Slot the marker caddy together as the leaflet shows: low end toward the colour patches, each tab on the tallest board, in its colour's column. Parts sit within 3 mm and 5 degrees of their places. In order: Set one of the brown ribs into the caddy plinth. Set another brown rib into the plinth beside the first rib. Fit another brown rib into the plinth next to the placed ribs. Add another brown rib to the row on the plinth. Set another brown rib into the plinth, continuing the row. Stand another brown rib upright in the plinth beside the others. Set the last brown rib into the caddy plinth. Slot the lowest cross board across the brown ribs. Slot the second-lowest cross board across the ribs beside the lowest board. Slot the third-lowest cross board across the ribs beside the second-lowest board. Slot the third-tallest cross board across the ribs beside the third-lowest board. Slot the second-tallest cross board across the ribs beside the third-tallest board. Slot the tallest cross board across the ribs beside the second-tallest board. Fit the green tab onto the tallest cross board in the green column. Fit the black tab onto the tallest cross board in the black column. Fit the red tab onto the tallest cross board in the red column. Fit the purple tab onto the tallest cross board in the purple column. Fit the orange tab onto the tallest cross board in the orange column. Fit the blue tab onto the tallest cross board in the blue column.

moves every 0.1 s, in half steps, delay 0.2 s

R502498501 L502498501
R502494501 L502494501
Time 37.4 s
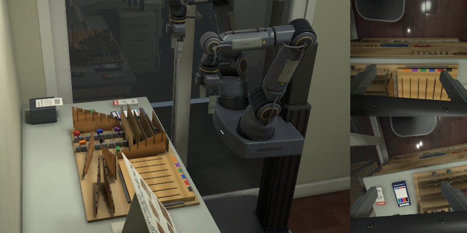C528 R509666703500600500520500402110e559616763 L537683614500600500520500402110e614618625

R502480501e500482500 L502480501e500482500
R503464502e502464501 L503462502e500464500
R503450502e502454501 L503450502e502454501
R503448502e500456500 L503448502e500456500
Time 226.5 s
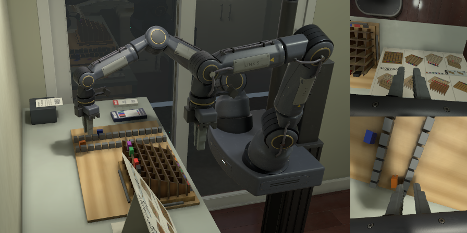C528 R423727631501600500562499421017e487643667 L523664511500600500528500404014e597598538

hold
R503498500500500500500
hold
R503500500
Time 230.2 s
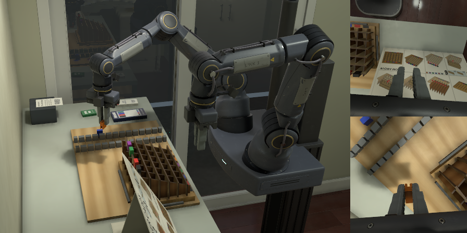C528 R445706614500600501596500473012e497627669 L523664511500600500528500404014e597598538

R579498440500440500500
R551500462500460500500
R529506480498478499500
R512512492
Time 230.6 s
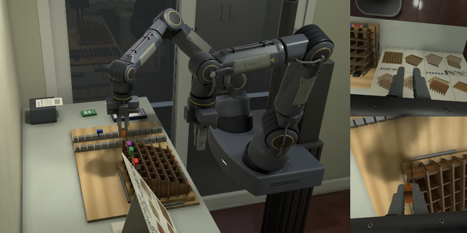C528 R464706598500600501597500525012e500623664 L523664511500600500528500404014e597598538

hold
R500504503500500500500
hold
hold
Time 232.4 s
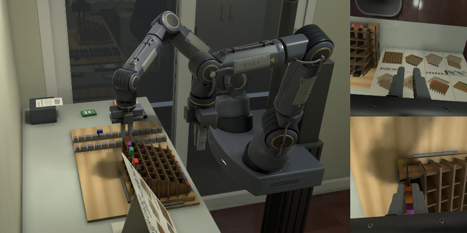C528 R465712597500600501596500529012e498625663 L523664511500600500528500404014e597598538

R502500501
hold
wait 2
R503484502
R503470502
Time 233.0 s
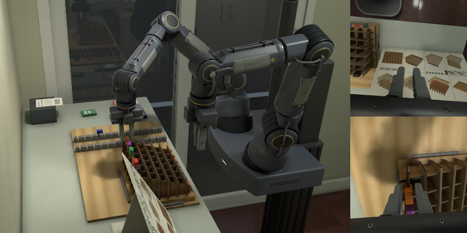C528 R465713597500600501596500529022e498626663 L523664511500600500528500404014e597598538

R502458501
R499458504500504500495
R489472520500516500500e505496517
R479488539500530500500
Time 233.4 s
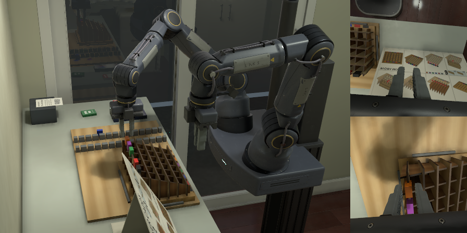C528 R465707597500600501596500529022e499624663 L523664511500600500528500404014e597598538

R465500567500550500500
R451500587500568500500
R444498599498578499500
R440500603499582502500
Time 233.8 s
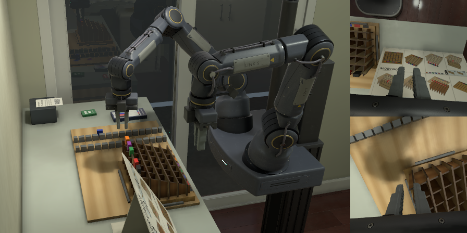C528 R459704607500600501600500501017e501622668 L523664511500600500528500404014e597598538

R438514607500584500500
R438532607500584500500
R440564603500582500500
R442588602500580500500
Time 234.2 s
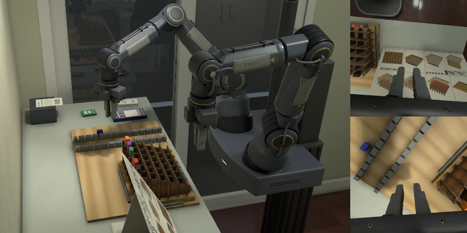C528 R446706629501600500583500444017e503621676 L523664511500600500528500404014e597598538

R444602599500578500500e463556521
R451596587502568501500e462560518
R466572562502550501500
R478542537500530503500
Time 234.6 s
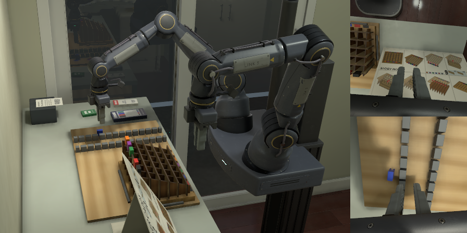C528 R434725650501600500538499408017e497629680 L523664511500600500528500404014e597598538

R491518518500514503500
hold
R503498500500500500500
hold
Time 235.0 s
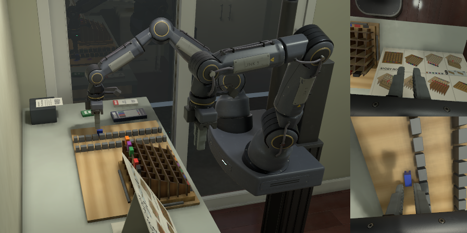C528 R429734657500600500519500402017e493637682 L523664511500600500528500404014e597598538

R501500498
R501512498
R503526500
R502534501
R502532501
R502518501
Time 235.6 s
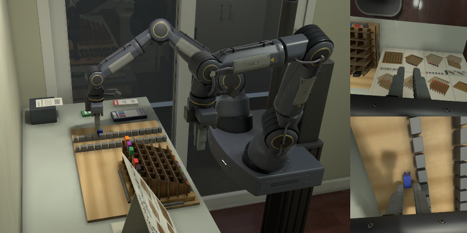C528 R429737657500600500519500402017e492639682 L523664511500600500528500404014e597598538

hold
hold
R503498500500500500483
hold
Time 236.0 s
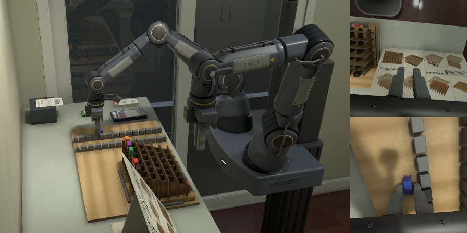C528 R429741657500600500519500402017e491640682 L523664511500600500528500404014e597598538

hold
hold
hold
hold
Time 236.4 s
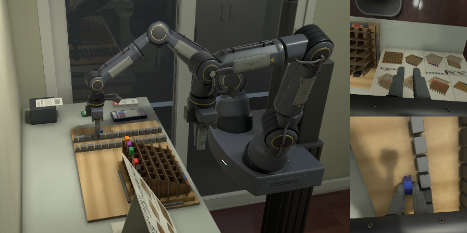C528 R429741657500600500519500402012e491640682 L523664511500600500528500404014e597598538

R502484501
R503466500
R506436492500504500500
R512410479500510500500
R525388453500522500500
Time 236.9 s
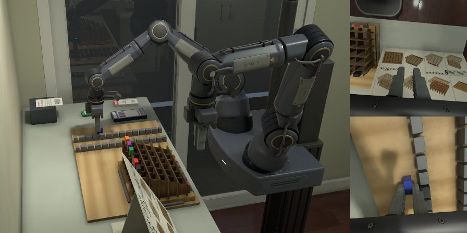C528 R429737657500600500519500402012e492639682 L523664511500600500528500404014e597598538

R539378426500536500500
R551378400500548500500
R561386385498556499500e540444453
R566404376500560497500e536456449
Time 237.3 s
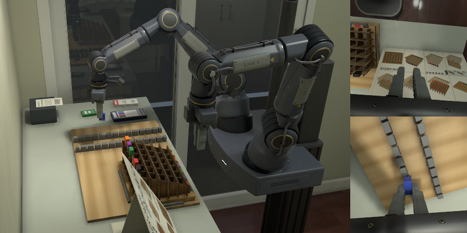C528 R435713645499600500499500400012e500626678 L523664511500600500528500404014e597598538

R565432378501560498500
R562464378500560500500
R562486381498560499500
R563496379498562499500
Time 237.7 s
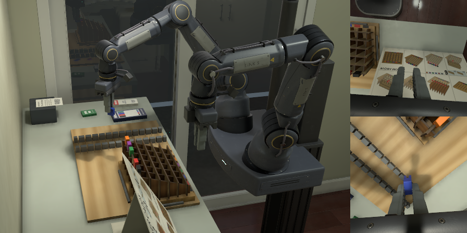C528 R448696620500600500458500409012e508615667 L523664511500600500528500404014e597598538

R565498378500562500500
R563500379500560500500
R561500382500558500500
R555504393499552502500e512512428
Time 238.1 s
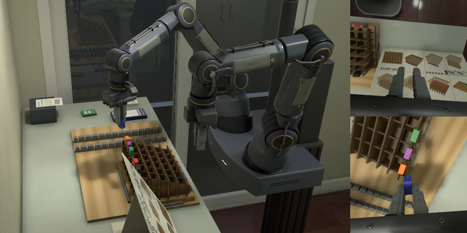C528 R461695594500600500423500436012e511613652 L523664511500600500528500404014e597598538

R547512412499544502500
R532534444497530500500
R517554470498518499500
R506554492
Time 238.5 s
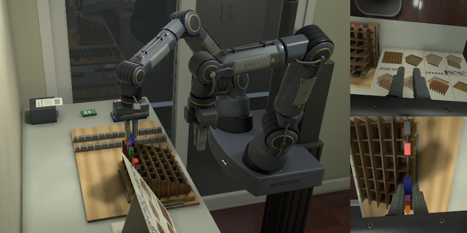C528 R472697572500600500406500467012e514615636 L523664511500600500528500404014e597598538

R502538501
R500518503
hold
hold
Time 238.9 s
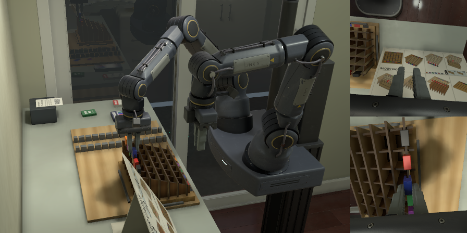C528 R473707570500600500404500471012e513618631 L523664511500600500528500404014e597598538

hold
R502500504
hold
R500502503
R500504503
R500506503500502500500
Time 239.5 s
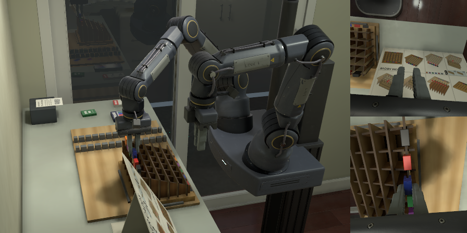C528 R473707570500600500404500471012e513619631 L523664511500600500528500404014e597598538

R502508504
R502508501
R502510501
R500508503
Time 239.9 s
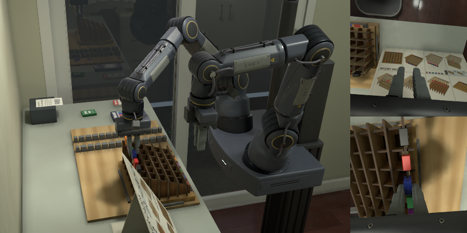C528 R473709570500600500404500472012e512619630 L523664511500600500528500404014e597598538

R502510504
R502510504
R503508502500500500510
R502504501
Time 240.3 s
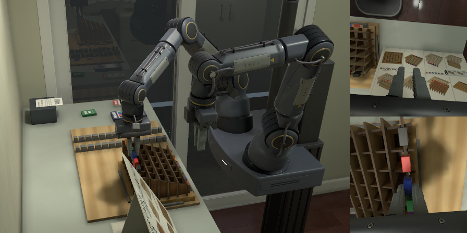C528 R473711570500600500404500472012e512620630 L523664511500600500528500404014e597598538

hold
hold
hold
hold
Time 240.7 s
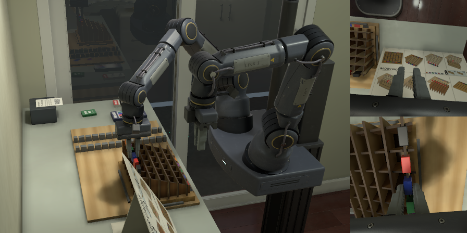C528 R473712570500600500404500472021e512620630 L523664511500600500528500404014e597598538

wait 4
R502498504
hold
hold
hold
R500486503500500500540
R502466504500500500540
R502436507499500502540
